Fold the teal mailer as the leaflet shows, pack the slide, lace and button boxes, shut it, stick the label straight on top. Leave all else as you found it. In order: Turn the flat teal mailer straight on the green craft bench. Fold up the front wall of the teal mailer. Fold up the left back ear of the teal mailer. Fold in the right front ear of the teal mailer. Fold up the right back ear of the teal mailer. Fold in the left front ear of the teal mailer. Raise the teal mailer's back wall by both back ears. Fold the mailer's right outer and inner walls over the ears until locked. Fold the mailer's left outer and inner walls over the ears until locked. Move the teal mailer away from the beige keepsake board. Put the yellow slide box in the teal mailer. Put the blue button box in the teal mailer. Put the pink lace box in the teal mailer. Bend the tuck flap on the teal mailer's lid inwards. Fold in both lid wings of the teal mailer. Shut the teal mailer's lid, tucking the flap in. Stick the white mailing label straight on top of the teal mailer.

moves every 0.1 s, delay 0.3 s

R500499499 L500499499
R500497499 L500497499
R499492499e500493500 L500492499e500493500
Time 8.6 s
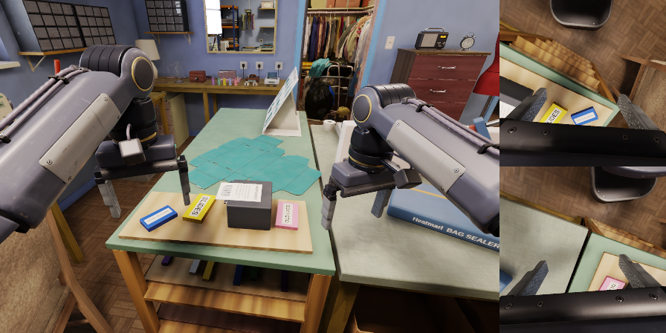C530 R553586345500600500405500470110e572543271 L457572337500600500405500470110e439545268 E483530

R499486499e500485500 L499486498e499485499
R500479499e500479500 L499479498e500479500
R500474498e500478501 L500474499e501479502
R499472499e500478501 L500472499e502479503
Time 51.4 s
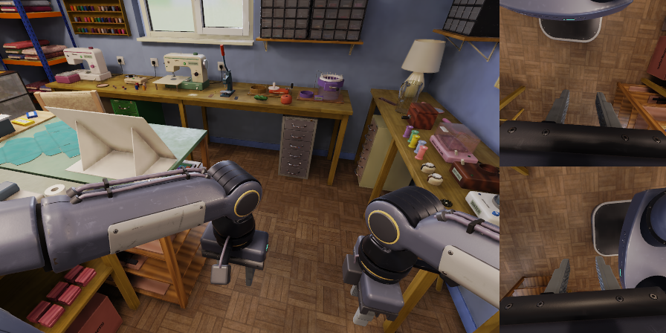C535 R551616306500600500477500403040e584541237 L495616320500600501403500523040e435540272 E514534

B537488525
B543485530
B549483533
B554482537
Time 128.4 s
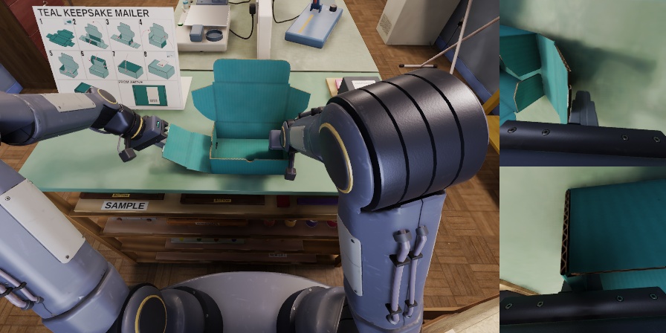C555 R527640372500580560400499500009e529537283 L447639364550584520414551500000e422543289 E500554

L507497499500500500514
L514495499501500500540
L517490501503498500540
L517486503505497500540
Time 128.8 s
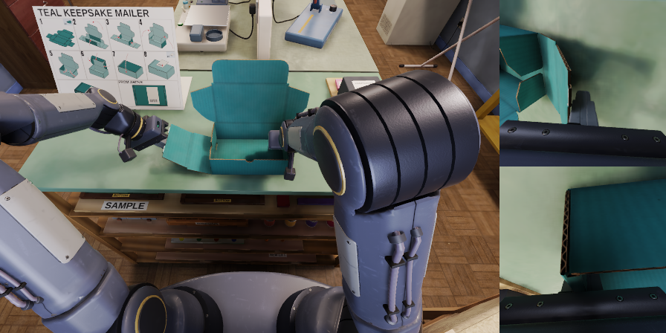C555 R527640372500580560400500500009e529537283 L447639364550584520414551500000e421543289 E500554

L515484505509495500540
L513485508513492500538
L514485510515491500500
L517485511516491500500
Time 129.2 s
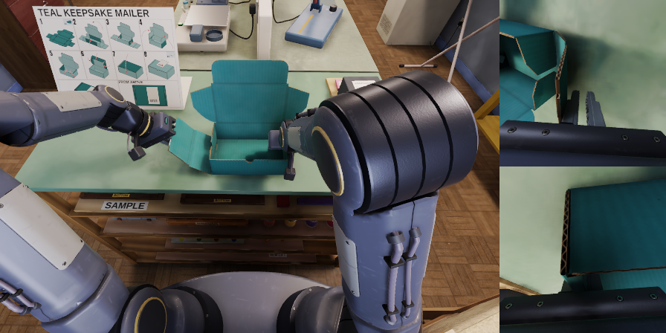C555 R527640372500580560400500500009e528537283 L454635365550583526414552500018e423541286 E500554

L522486511517490500500
L526487509516490500500
L529492505510494500500
L530498501
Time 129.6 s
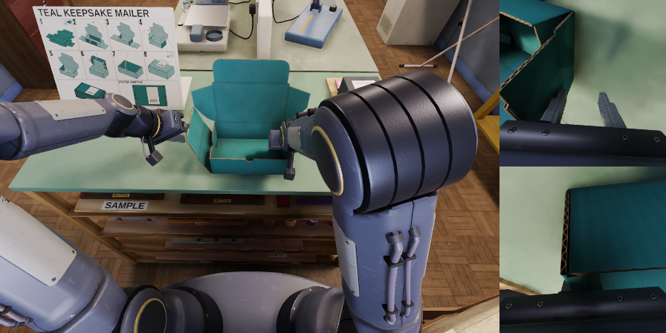C555 R527640373500580560400499501009e528537283 L460629370545574550414551500048e423538279 E500554

L532501499500500502500
L534502498499501506500
L525504498499501510500
L514505499500501513500
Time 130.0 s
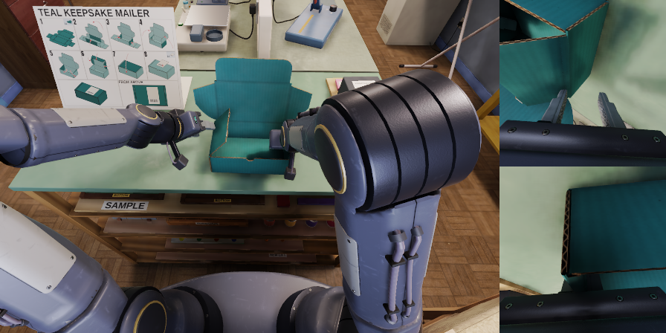C555 R528640373500580560400499502009e529537283 L471627372539568562414551499048e425538279 E500554

L506506499500501516500
L503508499500500518500
L502510499500500518500
L501511499500500518500
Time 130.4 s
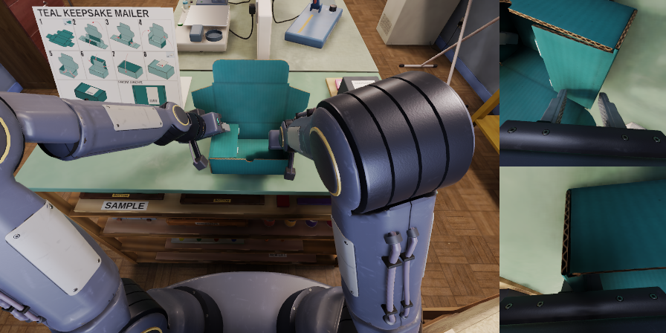C555 R528640373501580560400500501009e528538283 L479628372529573562407537500049e440534280 E500554

L500511500499500517500
L499511501499500514500
L498513502500500512494
L495514502500500511500
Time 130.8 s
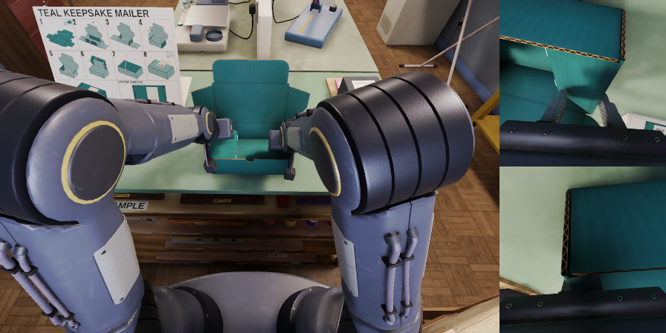C555 R527640373501580560400500501009e528538283 L480631372509578562401512500049e464533277 E500554

L493512500499500510489
L492510499499500509500
L492507499500500506478
L494504499500500502500
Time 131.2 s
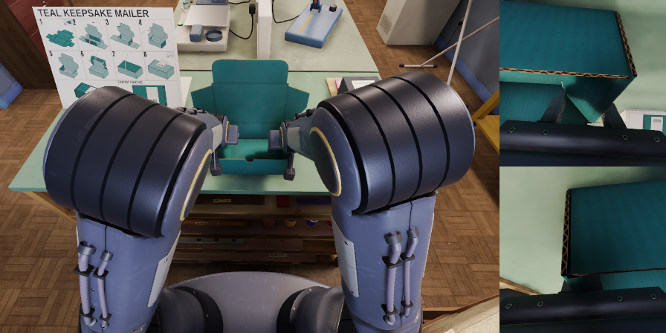C555 R527640373500580560400500501009e528538283 L479636373496579562400495500049e481538277 E500554

L496503499500500499490
L495503499499499497490
L496504499499499496490
L497504500499499495490
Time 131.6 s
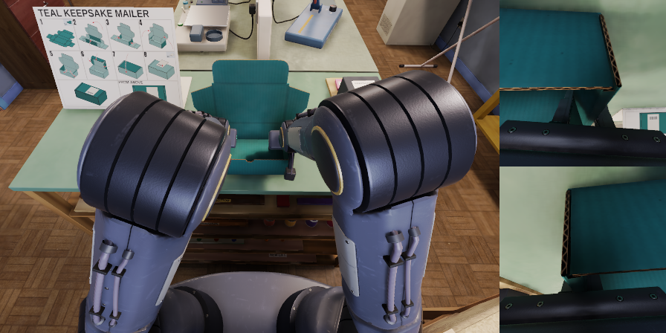C555 R527641373500580560400500500009e528538283 L476638373493578562400490501025e485540278 E500554

L498503500499499496493
L499502500500499499495
L500502499500500501495
hold
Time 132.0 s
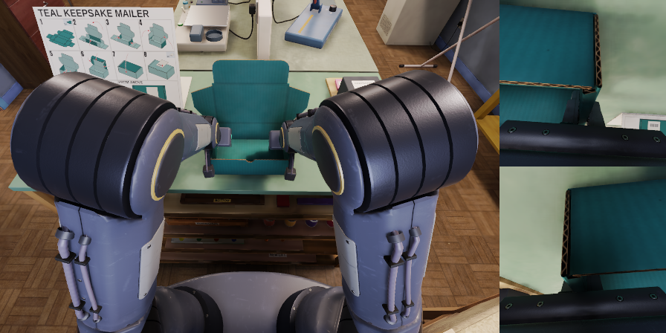C555 R527640373500580561400500500009e528537283 L475638373500579562400500500009e475537281 E500554

L500502499500500500500
hold
hold
L500506499500500500509
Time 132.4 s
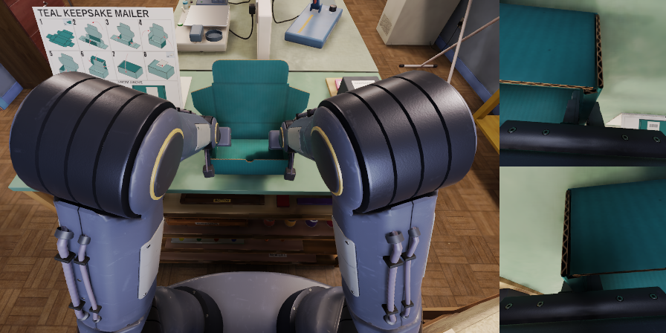C555 R527640373500580560400500500009e528538283 L475638373500579562400499500009e475537281 E500554

L500509499
L500513499
L500517499
L500517499499500500509
L499517499
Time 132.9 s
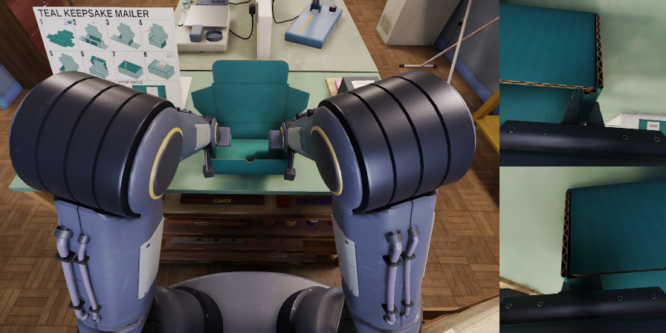C555 R527641373500580561400500500009e528538283 L475638373500579562400500500009e475537281 E500554

L499517500
L499519500
hold
hold
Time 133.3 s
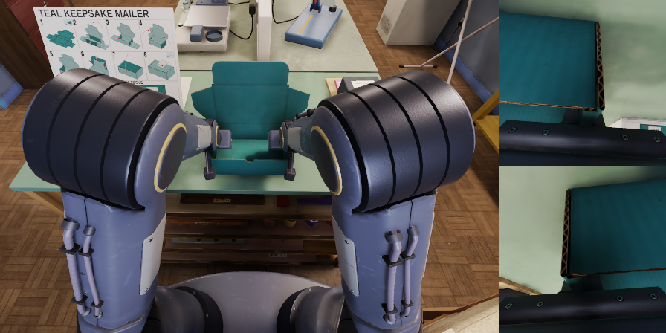C555 R527641373500580560400500500009e528538284 L475641373500580560400500500010e475538284 E500554

hold
R490488495501499500505 L500506500503500500505
R482478491500499500500 L498495498501500500500
R480479491 L491485494501498500500
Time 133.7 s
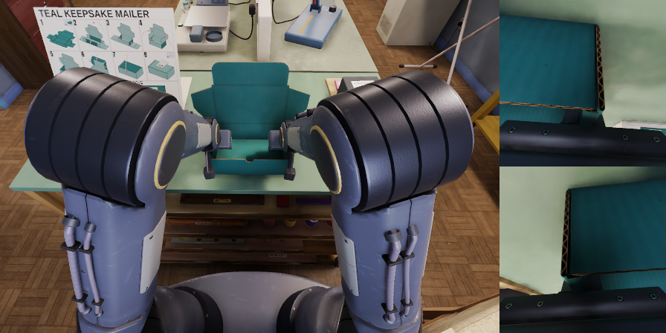C555 R527641373500580560400500500009e528538284 L475641373500581558400500500010e474538284 E500554

R484486493 L487479490
L493487492
hold
L500498499
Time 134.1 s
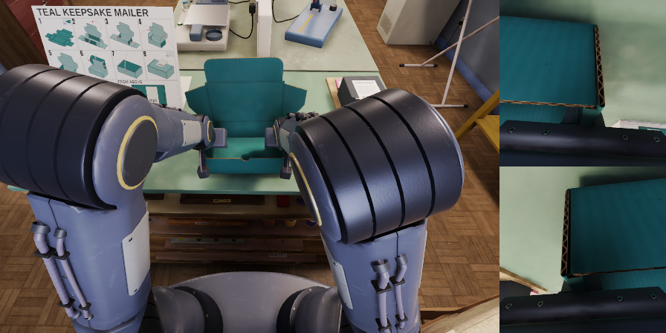C555 R525635371503579561400503501009e523537276 L472638370502582558400502501009e470535280 E500554

R500499499499500500500
R500499499
R500500499
hold
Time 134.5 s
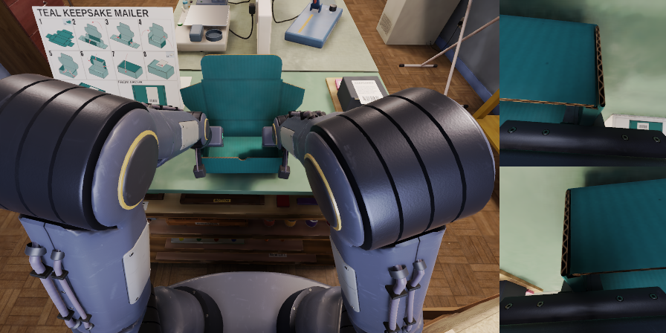C555 R523634370500579561400500499009e525536275 L470635369499582558400500499009e471534277 E500554

hold
B502499504
B507497517
B515493535
B522490551
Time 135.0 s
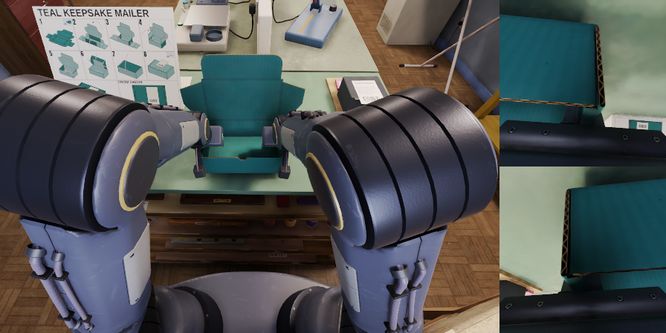C555 R523634370499579561400500499009e526536275 L470635369499582558400500498009e471534276 E500554

B526489560
B528489565
L500499499501500500500 B528489564
B524490555
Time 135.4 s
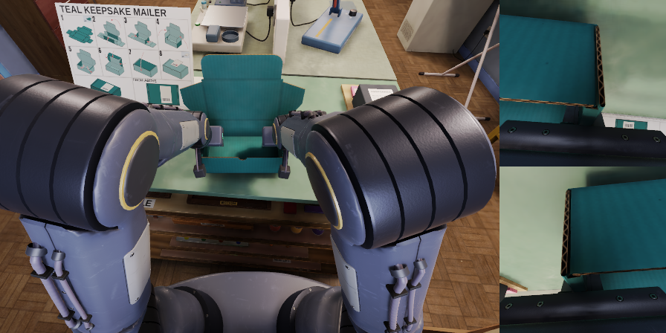C555 R523634370500579561400500499009e526536276 L470635369499582558400500498009e471535277 E500554

B518492541
L500499498 B509496523
hold
hold
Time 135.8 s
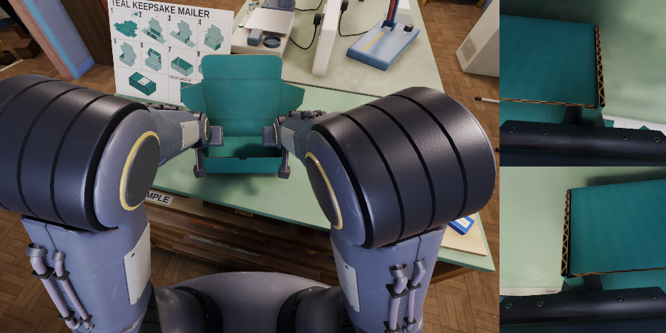C555 R523634370500580561400500499009e526536275 L470635369499582557400500498009e471535276 E500554

hold
hold
R500508500500500500500 L500508500500500500500
R500515499 L500515499
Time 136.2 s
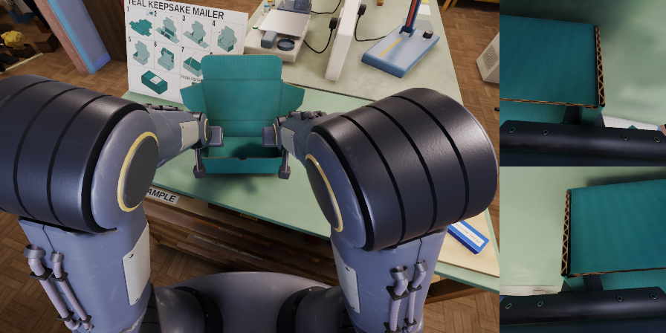C555 R523634370500579561400500499009e526536275 L470635368499582558400500498009e471534276 E500554

R500516499 L500516498
R500511499 L500511498
R500506498 L500505498
hold
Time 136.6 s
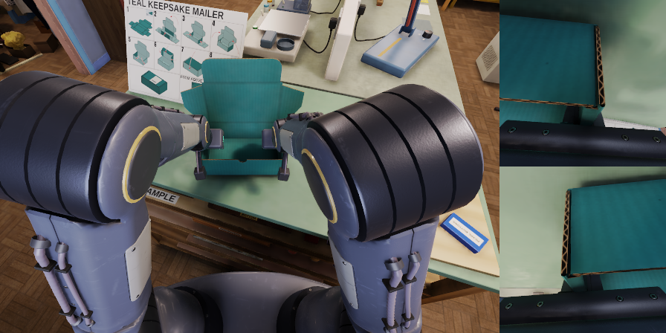C555 R523637370500579561400500499009e525537278 L470638369499582558400500498009e471535279 E500554

hold
R501500499501500500515 L501501500501500500515
hold
hold
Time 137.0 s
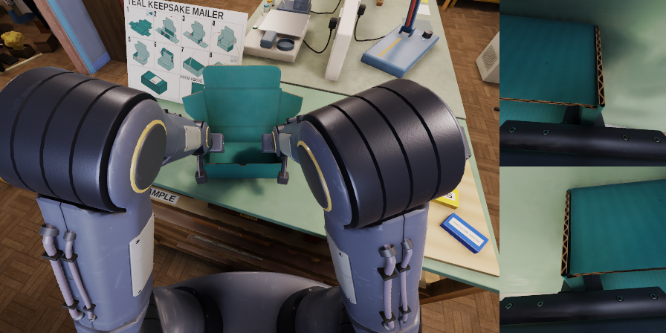C555 R523640370499580560400500499009e525538280 L470641368499582557400500498009e471536281 E500554

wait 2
L500501500
R500498498500500500503 L500498498501500500503
R500481489499500500500 L500482487
R501461479498499500505 L501463474501500500503
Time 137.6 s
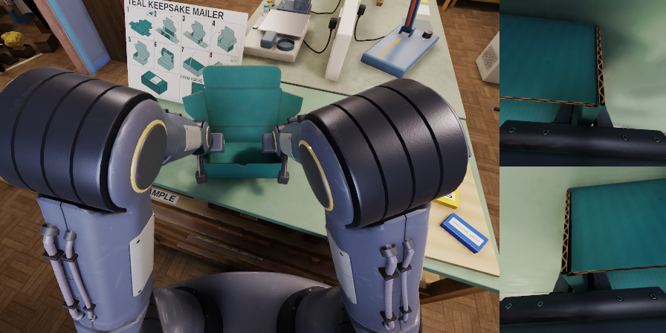C555 R523640370499580560400500499024e525537280 L470641369499582557400500498024e471536281 E500554

R504453474496499500500 L500453469
R510459479494498499512 L498455474501501500500
R523472491489497499500 L495465485501508500500
R535485500484495498511 L493476495501515500504
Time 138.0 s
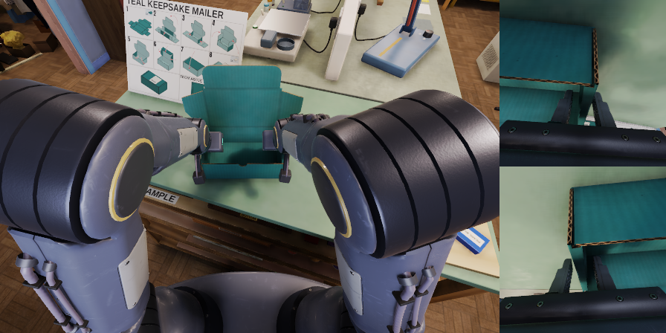C555 R523632365499581559400500498032e528534270 L470634363499582557400500498030e471533271 E500554

R542492505482494498500 L491482502502518499500
R543492503482493498511 L491482504502519499500
R542493499482493499500 L491483503502520500500
R543494496483493498503 L490482503502520500503
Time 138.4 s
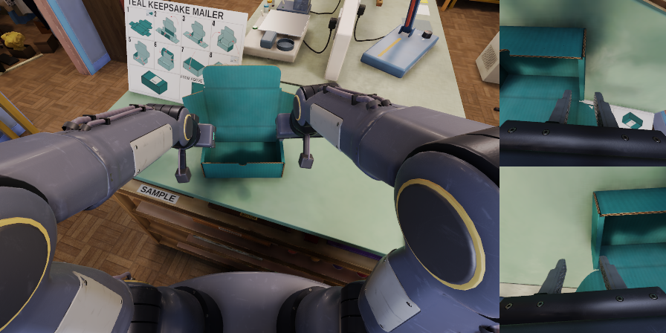C555 R531620361498589545400501494055e540531266 L469619357506581558400500509034e458529257 E500554

R545495492487490498500e513504516 L490482503502519499500
R546496488493486498500 L491482504501519499500
R548498483497483498500 L493482504502519499500
R549500480499482497500 L495482505502520499500
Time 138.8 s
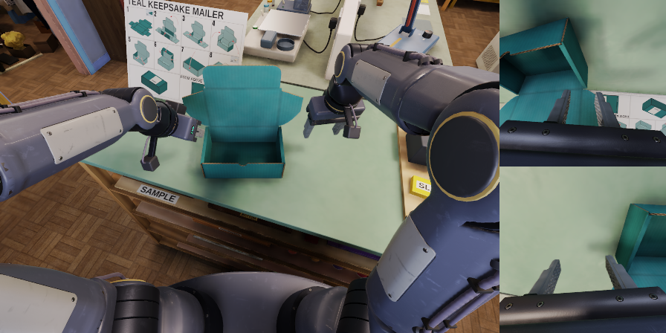C555 R550618362497598521401500483069e549532276 L465612358523579556407501538037e436531256 E500554

R548501477499482498500 L496485506502520499500
R548501475499481498500 L497486508501520499503
R549501474499481498500 L499486509501519498500
R547501475500481498500 L500487509501519498500
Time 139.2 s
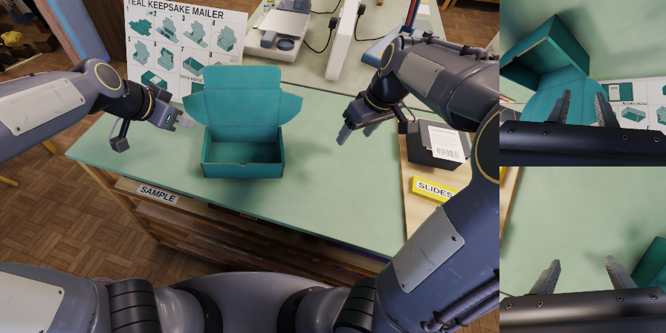C555 R569617356496599513408502461069e560532275 L461605360539578549421501562037e430532258 E500554

R547501475500481498500 L500488509501519498500
R548501475500481497500 L501488510501520497497
R548501475499481497500 L502489511501519497500
R548501475499481498500 L502489512501519498500
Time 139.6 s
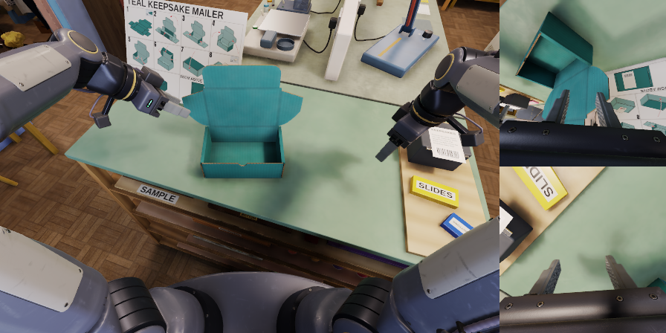C555 R590617346495599511422503437069e571532269 L460599364554576537442502581040e436532268 E500554

R549502474499480498500e503502508 L502488512500519498500e510513539
R545501476500482498500e502502511 L502489511500519497500e508516539
R527500485500489498500e502501508 L501489511501519497500
R510500493500495499500e501501503 L500489511501518497500
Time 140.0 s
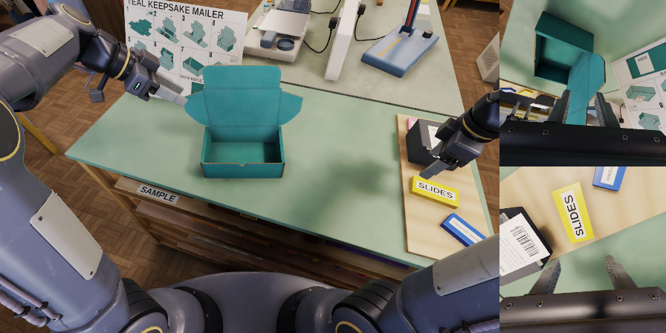C555 R611618335495599509443505418069e576533266 L461594369564574521467502594037e440535282 E500554

L500493506500512498500
R499499499 L500498501
hold
hold
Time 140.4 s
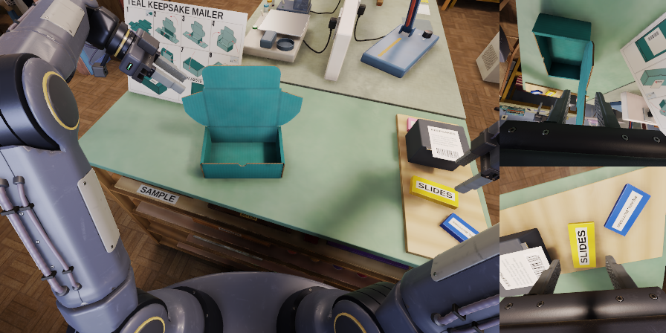C555 R623619329495600508458506409069e577534269 L461590375570571502494502600037e442542298 E500554

hold
hold
R499499500
hold
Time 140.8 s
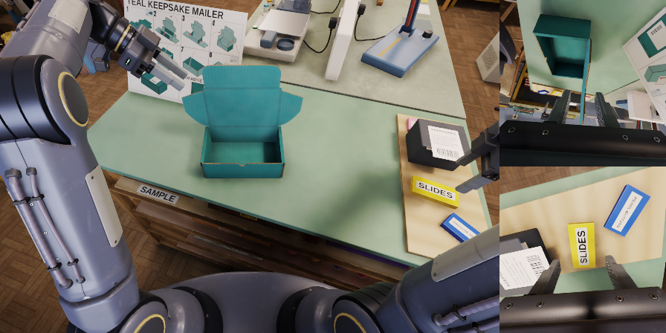C555 R623619329496600508458506409069e577534268 L462589375571571499498503600037e442544300 E500554

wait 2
R498516501499501498500
R496532503498501496500
R495538504497500496500
R495536503498500496500
R497531502
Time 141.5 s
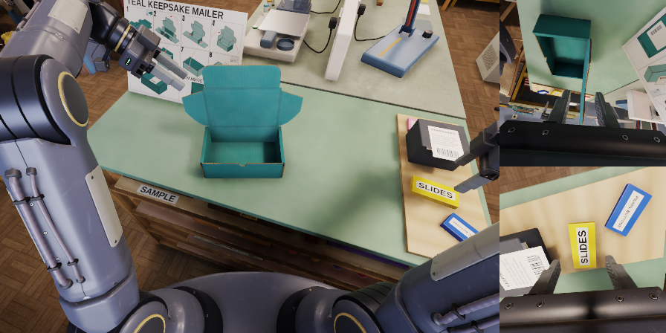C555 R623619329496600508458506409069e576534270 L462589375571571499498503600037e442544300 E500554

R499523500
R499514499
R499508499
hold
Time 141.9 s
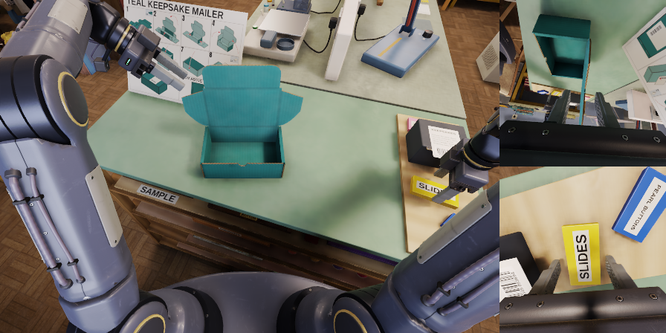C555 R621635331502600505458505409069e575536280 L462589375571571499498503600037e442544300 E500554

R500500499
hold
hold
R500500499500500500497 L500499499
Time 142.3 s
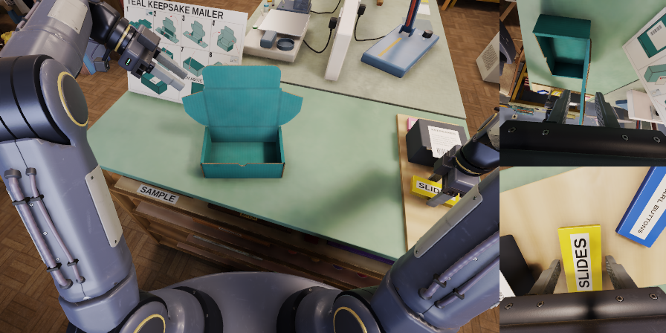C555 R621641331502600505458505409069e575537283 L462589375571571499498503600037e442544300 E500554

hold
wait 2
R500499500501500499497
hold
R500500499500500500497
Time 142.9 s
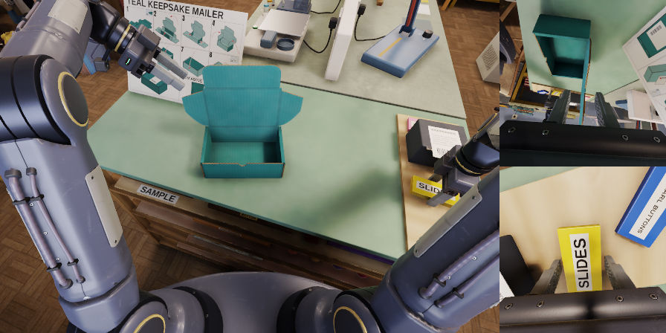C555 R621641331502600504458504409066e575537283 L462589375571571499498503600037e442544300 E500554

R500500499
R500499499500500500497
hold
R499499499500500500497
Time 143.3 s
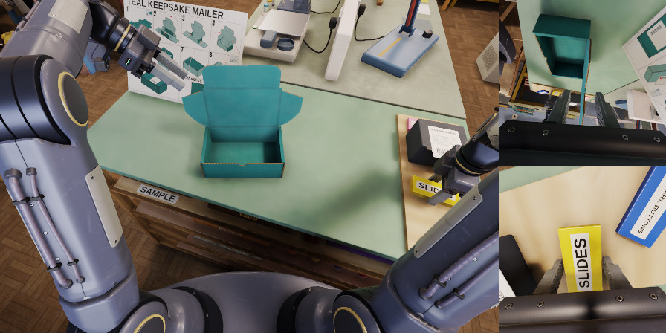C555 R621641331502600505458505409060e575537283 L462589375571571499498503600037e442544300 E500554

hold
R499500499500500500497
hold
hold
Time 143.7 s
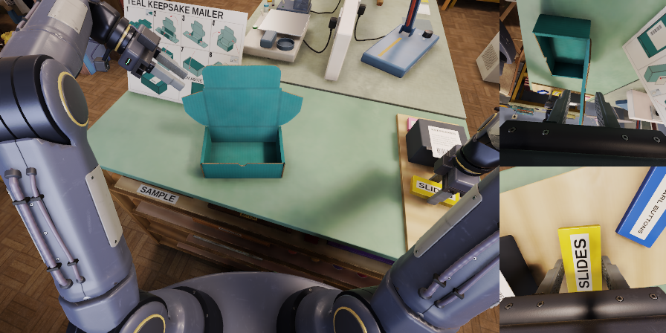C555 R621641331502600504458505409056e575537283 L462589375571571499498503600037e442544300 E500554

hold
R496478495501504500500
R491458492501508500500e495488465
R481458497501512500500
R469471507500515501500
R459482516499517501500
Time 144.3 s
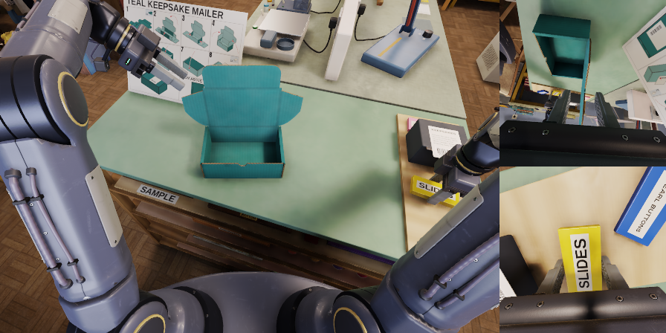C555 R620638330502600504456505410055e575536279 L462589375571571499498503600037e442544300 E500554

R453488521499518501500
R450491523499519501500
R449491523499519501500e476497513
R449490524500518501500e471498516
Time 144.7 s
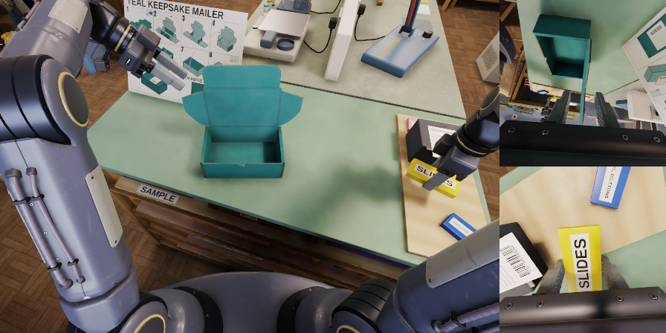C555 R609625333502600504439505421055e573533269 L462589375571571499498503600037e442544300 E500554

R449491523500518501500
R449491523500519501500
R451491523500519501500
R450491522500518501500
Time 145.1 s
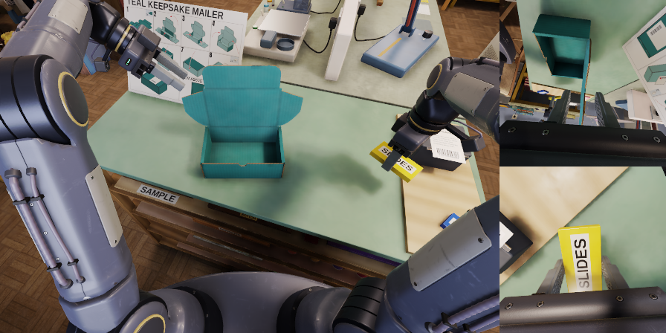C555 R588621343502600503420503440055e563532273 L462589375571571499498503600037e442544300 E500554

R449493521500518501500e465507517
R448495518500516501500e465508514
R448497513500513501500e468508511
R447499508500509501500e471507506
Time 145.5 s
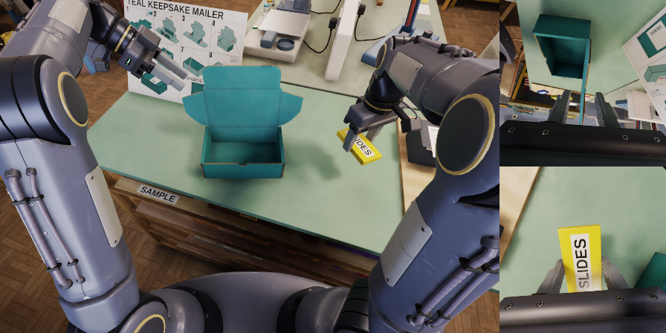C555 R566618353502600502407502464055e550533279 L462589375571571499498503600037e442544300 E500554

R446501504500506501500e472507503
R445503501500504501500e473508501
R444504500500504501500e472509501
R445504500500504501500e472510501
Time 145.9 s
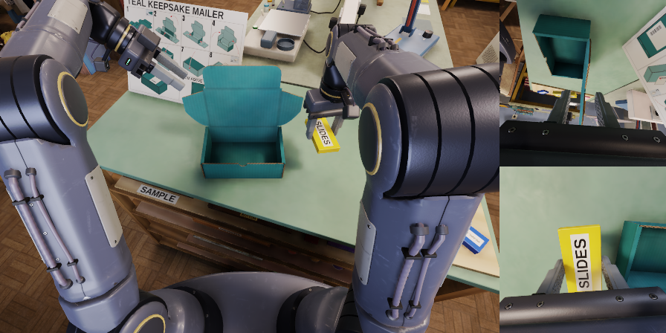C555 R544616359501600501401501484055e536536283 L462589375571571499498503600037e442544300 E500554

R445505500500504500500
R444505500500504500500
R446504500500504501500
R446505499501504501500
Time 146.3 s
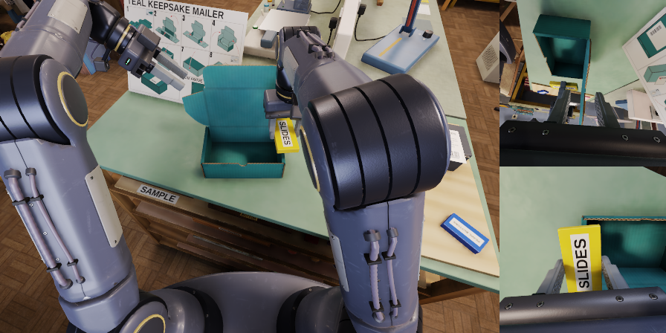C555 R520618359500600500401500490055e524539283 L462589375571571499498503600037e442544300 E500554

R451509499500503501500
R466521500500502501500e477517506
R484532501
R495540500
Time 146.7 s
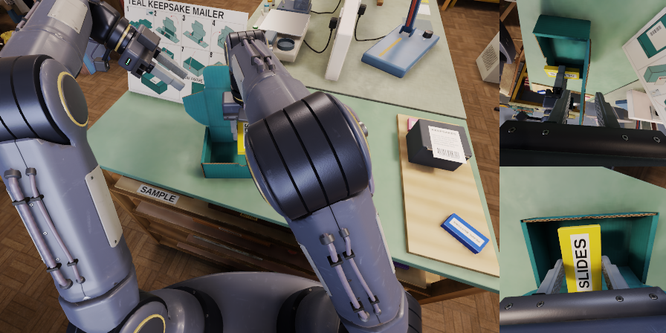C555 R500620359500600500400500495055e513545284 L462589375571571499498503600037e442544300 E500554

R500542500
R502533500
R501521500
R501508499
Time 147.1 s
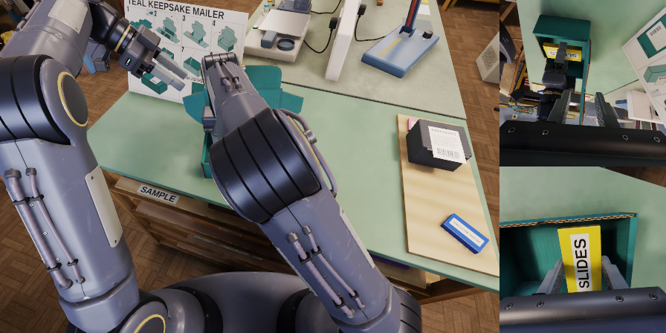C555 R487633360500600500400500498055e505551287 L462589375571570499498503600037e443544300 E500554

R501502499
hold
hold
R501501499500500500512
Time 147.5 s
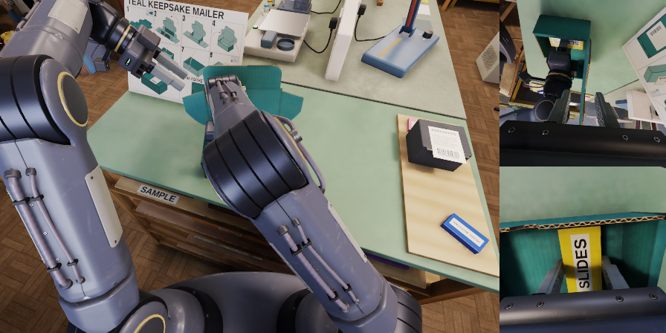C555 R487643360500600501400500498055e504554289 L462589375571570499498503600037e442544300 E500554

hold
hold
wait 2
R501499499
R501487499
